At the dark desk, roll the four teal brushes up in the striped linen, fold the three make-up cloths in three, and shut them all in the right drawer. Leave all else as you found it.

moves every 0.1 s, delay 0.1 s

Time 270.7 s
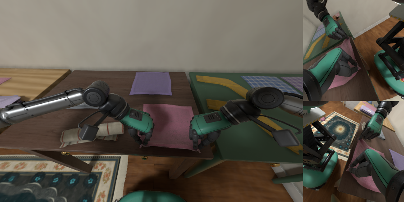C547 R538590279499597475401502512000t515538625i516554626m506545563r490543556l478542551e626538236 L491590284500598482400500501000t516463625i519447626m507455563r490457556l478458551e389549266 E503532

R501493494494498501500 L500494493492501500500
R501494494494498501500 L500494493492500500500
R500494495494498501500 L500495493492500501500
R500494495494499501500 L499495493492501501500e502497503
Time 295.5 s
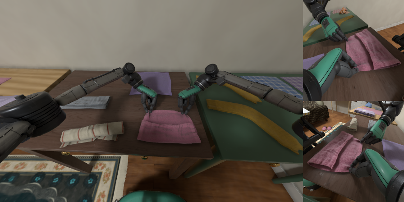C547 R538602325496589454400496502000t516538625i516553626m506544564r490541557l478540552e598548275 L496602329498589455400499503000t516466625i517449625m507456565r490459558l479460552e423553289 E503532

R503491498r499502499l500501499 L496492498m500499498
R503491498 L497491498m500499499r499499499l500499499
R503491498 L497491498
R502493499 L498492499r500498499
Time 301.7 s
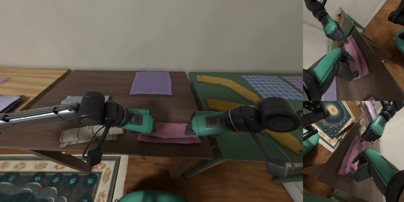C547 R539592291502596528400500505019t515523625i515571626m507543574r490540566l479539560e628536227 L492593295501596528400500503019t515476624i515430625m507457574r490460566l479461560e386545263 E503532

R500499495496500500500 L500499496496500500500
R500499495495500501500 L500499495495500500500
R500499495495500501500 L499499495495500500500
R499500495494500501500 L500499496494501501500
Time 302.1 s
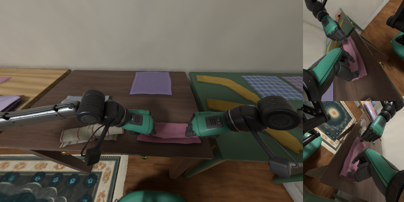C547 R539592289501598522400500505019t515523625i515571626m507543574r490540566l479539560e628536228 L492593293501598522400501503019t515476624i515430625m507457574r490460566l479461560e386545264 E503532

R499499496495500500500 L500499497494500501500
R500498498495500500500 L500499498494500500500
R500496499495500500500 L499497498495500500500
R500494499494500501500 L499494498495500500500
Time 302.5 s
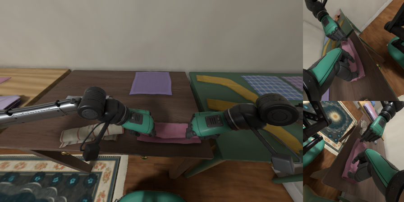C547 R539592287501599515400500505019t515523625i515571626m507543574r490540566l479539560e628536229 L492592291501599514400500503019t515476624i515430625m507457574r490460566l479461560e387545264 E503532

R499492498494499501500 L500491499495500500500
R500491499495500500500 L500491500495500500500
R500491500497500500500 L500492500496500501500
R500493500497500500500 L500494499
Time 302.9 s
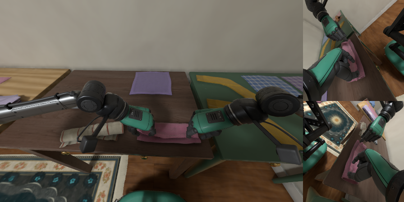C547 R539589287501600507400500505019t515523625i515571626m507543574r490540566l479539560e627536231 L492589291501600507400501503019t515476624i515430625m507457574r490460566l479461560e387544265 E503532

L500496499498500500500
hold
R500499500
hold
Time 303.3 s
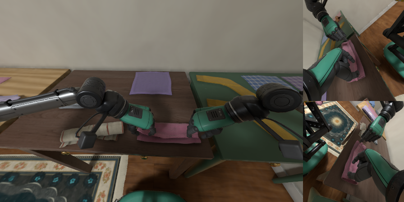C547 R539588287500600505400500505019t515523625i515571626m507543574r490540566l479539560e627536232 L492588290500600505400500503019t515476624i515430625m507457574r490460566l479461560e388544266 E503532

hold
R498498507502500500500t500502500i500498500 L497498507502500500500t500499500i500501500
R495497516503500500500t500501500e497498513 L494496516504500500500t500496500i500503500e498494498
R492495526505501500500 L489495526507499500500t500499500i500501500
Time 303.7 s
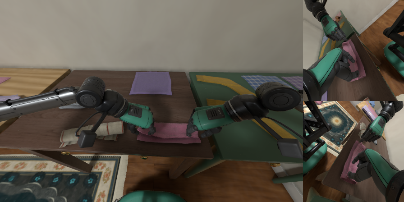C547 R538587289500600507400500505017t515524625i515570626m507543574r490540566l479539560e627536233 L491587292500600507400500503018t515476624i515430625m507457574r490460566l479461560e388544266 E503532

R490495532507501499500 L487495533508499499500t500497500i500503500
R488495537508501499500 L485496538509499499500t500502500i500499500
R488495541509500500500 L485496541510499499500
R488497543510501500500 L485497543511499500500i500499500
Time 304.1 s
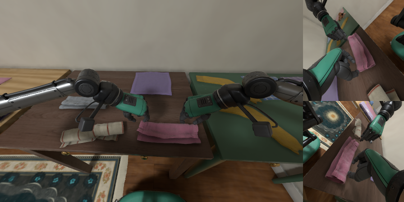C547 R534586303501599516400500506017t516525625i515569626m507543574r490540566l479539560e624537243 L486586306501598518400501502016t515474624i515431625m507457574r490460566l479461560e386543264 E503532

R489499543510501499500 L485499543511499500500
R489500544510500499500e486501526 L486500543510500500500
R489502545510500499500e485502525 L487502544509500499500
R490504546511500499500e484503524 L487504545509499499500
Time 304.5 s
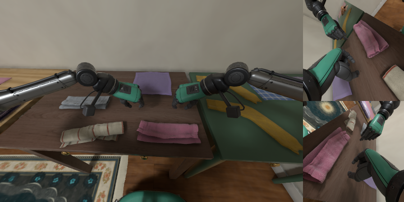C547 R529585321502596528400500506017t516525625i515569626m507543574r490540566l479539560e618539254 L480586324501595531400501502018t515476624i515431625m507456574r490460566l479461560e386543264 E503532

R490507545511500499500e483505523 L487506545510499499500
R491508545511500500500e483506521 L488507544510499499500
R491509544511500500500e482507520 L489509543509499499500
R493512542511500499500e483508518 L490511541509499500500
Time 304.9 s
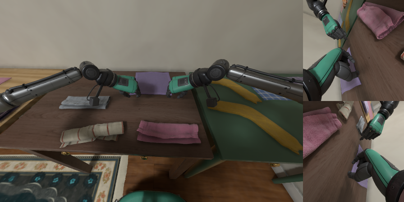C547 R524588340502591541400499506017t516525625i515569626m507543574r490540566l479539560e611540264 L475588343502590543400502501018t515476624i515431625m507456574r490460566l479461560e389545267 E503532

R494513539511500499500 L493513538509500500500e510506510
R496518534508500499500 L495516533507500499500e510507509
R498520528506500500500 L497519527505500499500
R499520519 L499519519503500500500
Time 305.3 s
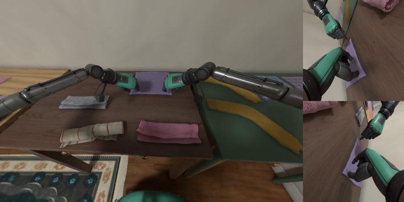C547 R522594355503586552400500506017t516525625i515569626m507543574r490540566l479539560e604543270 L472594358503585552400503501018t515476624i515431625m507456574r490460566l479461560e393548271 E503532

R500515513503500500500 L500515513503500500500
R501508507 L500507506
L500502501
hold
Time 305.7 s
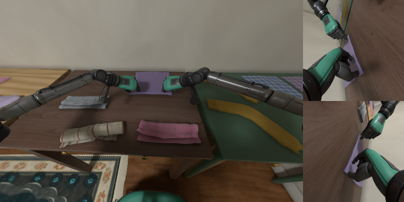C547 R521599360503584554400499506017t516525625i515569626m507543574r490540566l479539560e600547273 L472599363503584554400503501018t515476624i515431625m507456574r490460566l479461560e396551273 E503532

hold
R500500499
R499501499 L500501500500499500500
R499503500500501500500 L499503500500498500500
R498504500500502500500 L499504499500497500500
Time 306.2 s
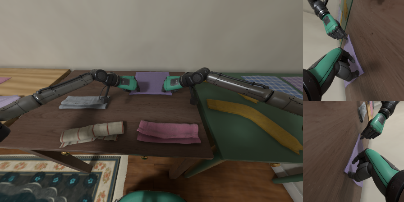C547 R521599360503584555400499506017t516525625i515569626m507543574r490540566l479539560e601547273 L471599363503584555400503500018t515476624i515431625m507456574r490460566l479461560e396551273 E503532

R498505501500503500500 L500504499500496500500
R498504501 L500505499500496500500
R498505500500502500500 L500505500499497500500
R499504500 L500504500499497500500
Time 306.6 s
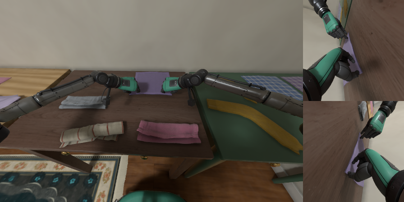C547 R521601360504584554400499509017t516525625i515569626m507543574r490540566l479539560e600547273 L471601363500584555400503495018t515476624i515431625m507456574r490460566l479461560e396551273 E503532

hold
hold
hold
R500501500 L500501500
R500502500 L500502500t500499500
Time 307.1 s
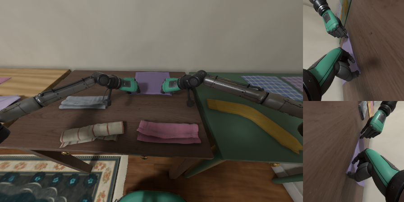C547 R520602360505584554401499510017t515525625i515569626m507543574r490540566l479539560e599548273 L471602363499584554400503493018t515476624i515431625m507456574r490460566l479461560e396552273 E503532

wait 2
R500501500 L500501500
R500502500 L500502500
Rt500499500
Ri499500500 Lt501500501
L500501500
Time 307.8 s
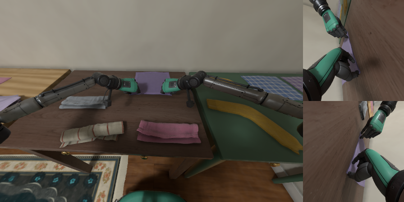C547 R520603361505584555401499510017t515524624i515569626m507543574r490540566l479539560e599548274 L471603363499584554400503493017t514476624i515431625m507456574r490460566l479461560e396552273 E503532

hold
Li499500500
R499501501t501505500i501494500 Lt501493500i500504500
R498501501 L502501501
R497501501t501505500i501494500 L503501501t501493499i500505500
R497501501t501505500i501493500 L504501500t501493499i500505500
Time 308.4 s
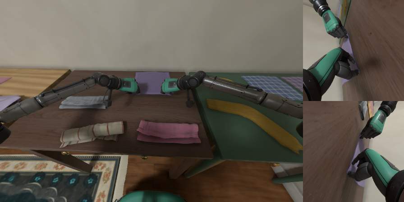C547 R520602361505584555401499510012t514528624i515566626m507543574r490540566l479539560e599548274 L472603363499584554400503493011t514471625i515434625m507457574r490460566l479461560e396552273 E503532

R497501501t501505500i501493500 L503501500i500505500
R497502501i501493500 L504501500i500505500
R497502501t500505500i501492500 L503501501t501496500i500505500
R498502500t500505500i501492499 L504501501i501506500
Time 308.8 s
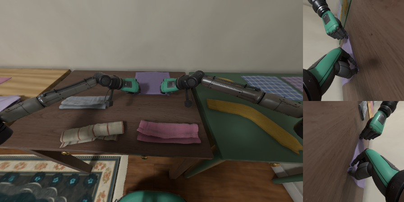C547 R518602361505584555401499510004t515532625i516559626m507543574r490540566l479539560e598548274 L473603363499584554400503493003t514466624i515439626m507457574r490460566l479461560e397552274 E503532

R498502500t500505500i501491499 L504501501t501496500i501506500
R497502501t500506500i501491498 L504501500t501496500i501506500
Rt501506500 L503501500t501496500i501506500
Rt501507499 Lt501495500i501507499
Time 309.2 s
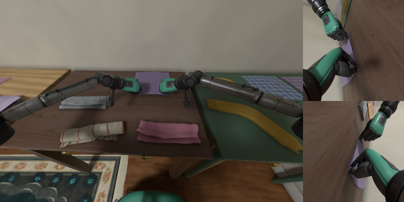C547 R517602361505584555401499510000t514536625i516553626m507543574r490540566l479539560e597548275 L474603363499584554400503493000t514463625i516445626m507457574r490460566l479461560e398552274 E503532

Rt501507498i501494498 Lt501494499i501507498
Rt502511496i502489496m500500498r500501498l500500498 Lt501495499i501504499
R499502500t502515494i503484494m500500497r500500497 Lt501490497i501509497r500500499l500500499
Rt502515495m500500497l501500497 Lt501486495i502514495m500500497r500500497l501500497
Rm500500497r500500497 Lt502484495i503516495
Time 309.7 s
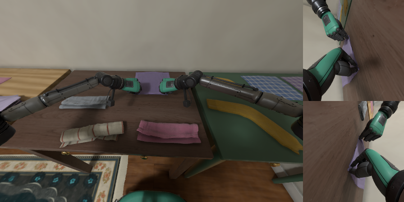C547 R517602361505584555401499510000t514537625i517552626m507543572r490540565l479539558e597548275 L475603363499584554400503493000t514463625i516446626m507457574r490460566l478461559e398552274 E503532

Rm500500497r500500497l501500498 Lm500500497r500500497
Rm500500497l500500498 Lm500500497r500500497l501500497
Rm500500497r500500497l500500498 Lm500500497
Rm500500497l500500498 Lm500500497r500500497
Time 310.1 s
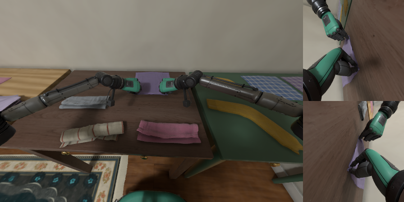C547 R517602361505584555401499510000t515537625i518552626m507544568r490540561l479540556e597548275 L475602363499584554400503493000t515463625i518448626m507456570r490460562l479461556e398552274 E503532

Rm500500497r500501497l500501498 Lm500500497r500499497l500500498
Rm500500497r500501497l500501498 Lm500500497l500500498
Rm500501498l500501498 Lm500500497r500499498l500499498
Rm500501498r500501498l500501498 Lm500500497r500499498
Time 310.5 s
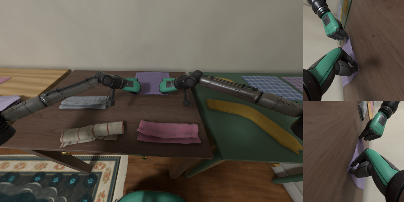C547 R517602361505584555401499510000t515537625i518552626m507544564r490541558l478541553e597548275 L475602363499584554400503493000t515463625i518448626m507456566r490459558l479461553e398552274 E503532

Rm500501499 Lm500499498l500499499
R501499498r500501499l500501499 L498499498r499499499l500499499
R502496497r500502499 L497496497m500499499r499499499
R503493496 L496493497l500499499
R503491496 L497491497r500499499
